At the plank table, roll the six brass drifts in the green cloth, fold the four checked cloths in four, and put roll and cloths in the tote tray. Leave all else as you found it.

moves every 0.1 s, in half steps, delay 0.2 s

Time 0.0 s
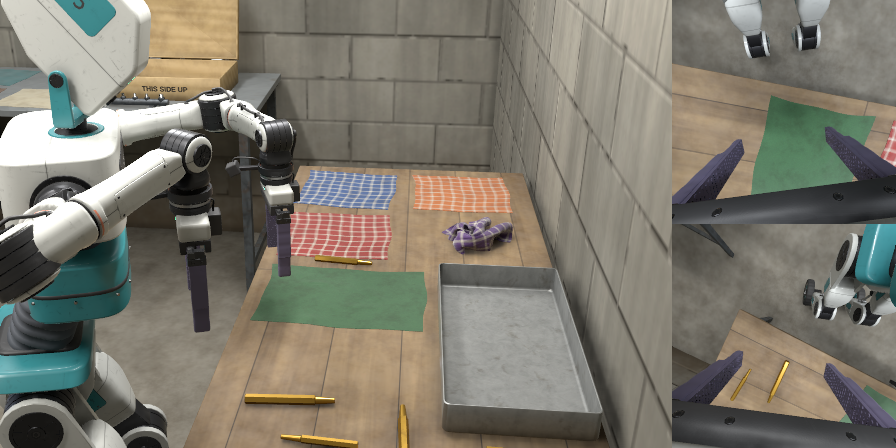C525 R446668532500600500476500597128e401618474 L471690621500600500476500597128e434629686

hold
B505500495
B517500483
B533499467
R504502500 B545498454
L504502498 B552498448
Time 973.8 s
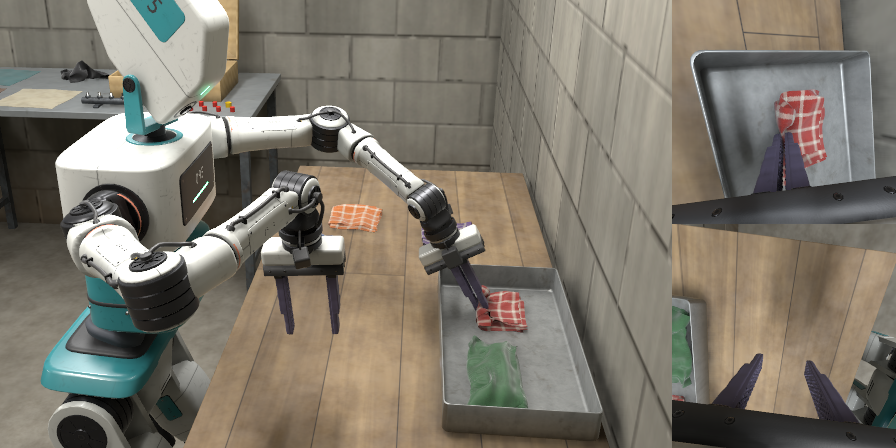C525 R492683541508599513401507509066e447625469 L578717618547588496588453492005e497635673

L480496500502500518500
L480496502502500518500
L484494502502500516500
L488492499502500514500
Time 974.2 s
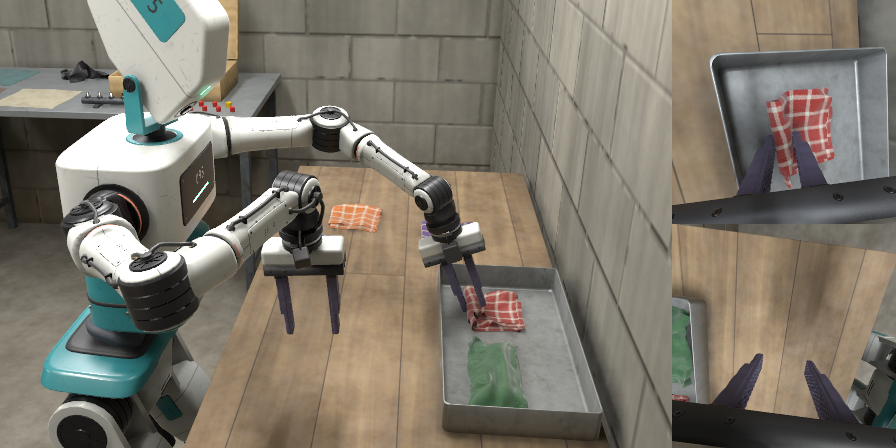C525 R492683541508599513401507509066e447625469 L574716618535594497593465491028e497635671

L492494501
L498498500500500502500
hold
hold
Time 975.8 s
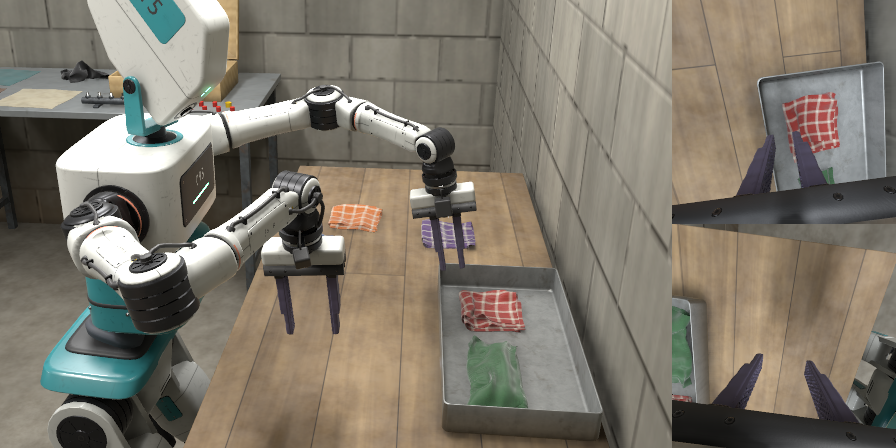C525 R492683541508599513401507509066e447625469 L562695624518598498598481491028e495624676

L446496555500500504500
L431496568501498506500e463488581
L430498571501498508500e460490575
L429500569501500508500e456494572
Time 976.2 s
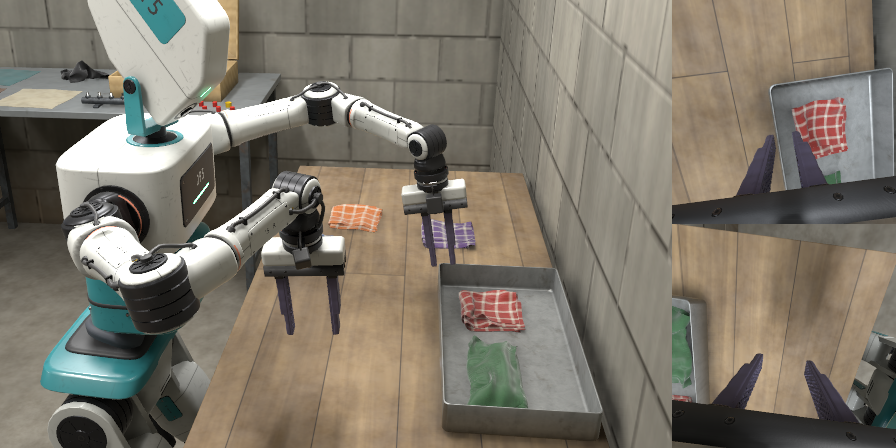C525 R492683541508599513401507509066e447625469 L558695628517598498598483491028e492624684

L431502568501500508500
L431500568501500508500
L431500568501500508500
L433500566501500508500
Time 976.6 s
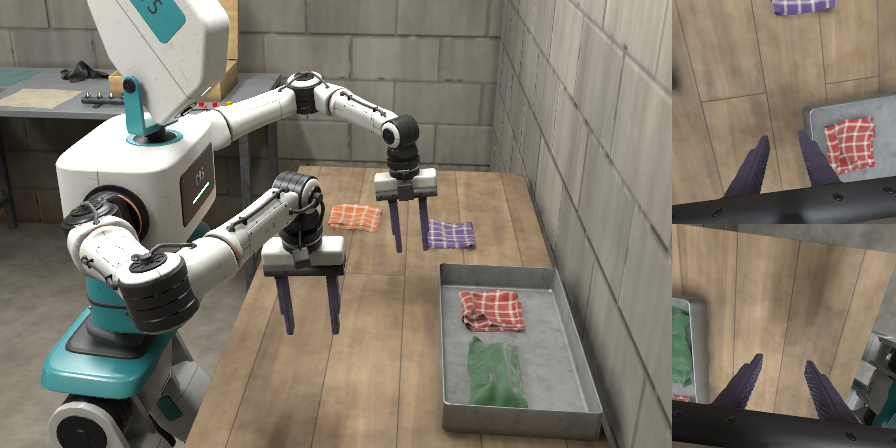C525 R492683541508599513401507509066e447625469 L541695645512599499599487491046e482622701

L433500566501498508500
L431500568501498508500
L430500571501500508500e431512548
L431500568501500508500e429516545
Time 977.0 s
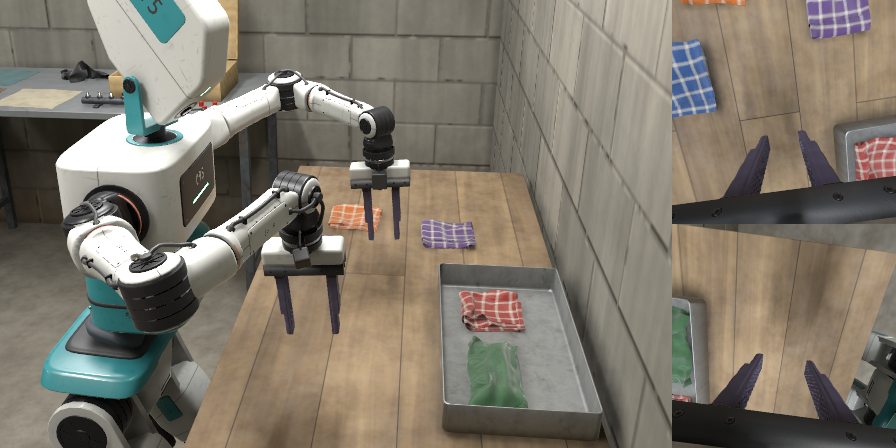C525 R492683541508599514401507509066e447625469 L526695660508600499599492492046e469625715

L433502566501500508500e428518539
L433510566503500508500
L435518562501500508500
L444532555501498508500
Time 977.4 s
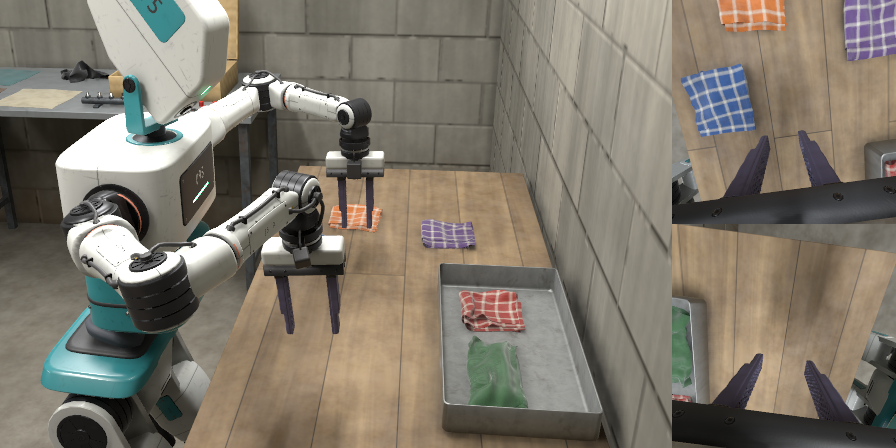C525 R492683541508599513401507509066e447625469 L513695673503600499600496492046e452629725

L455546545501498508500
L466546534
L475538525502500504500
L480530518502500504500
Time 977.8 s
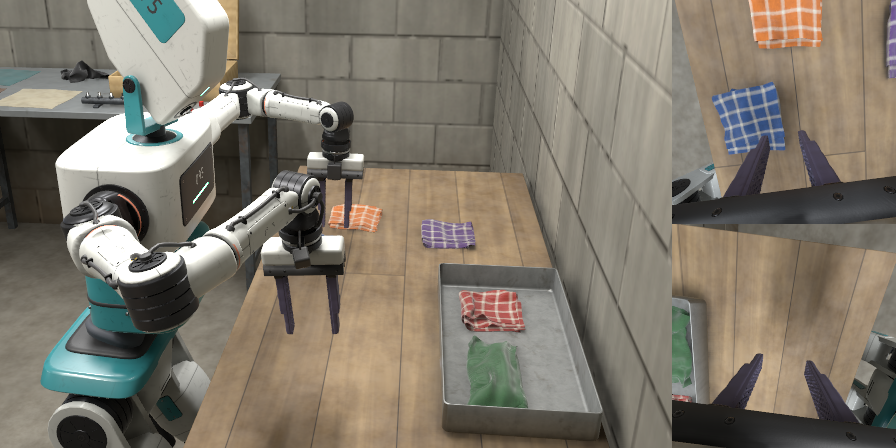C525 R492683541508599513401507509066e447625469 L498702687498600500600502493046e438635730

L485522514500500504500
L493512509
hold
hold
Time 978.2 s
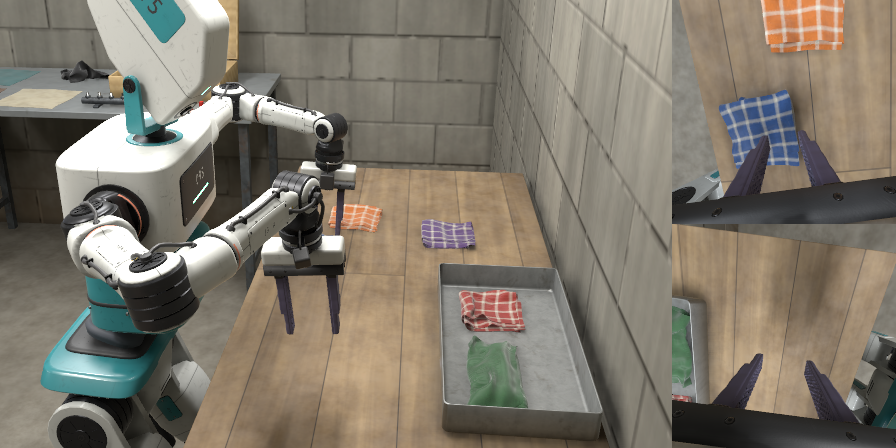C525 R492683541508599513401507509066e447625469 L494709692495600500600505493046e433637731

hold
hold
L500514500
L502528500
L502534500
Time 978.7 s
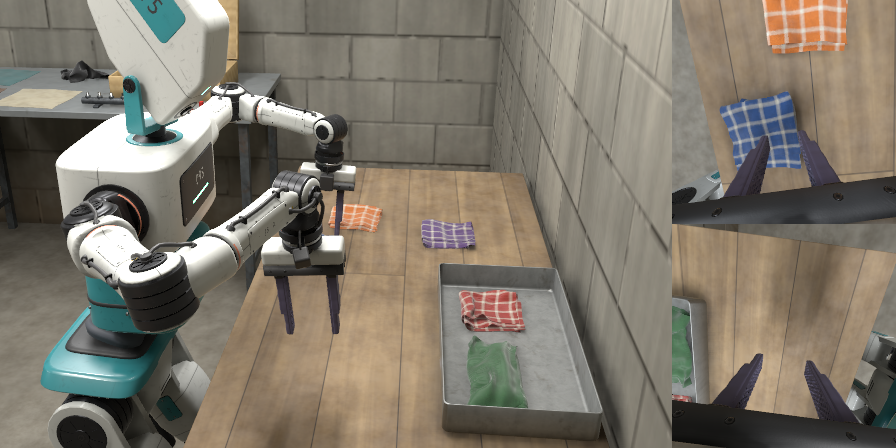C525 R492683541508599513401507509066e447625469 L494709692495600500600505493046e433638731

L500534500
L500530500
L500526500
L502520500
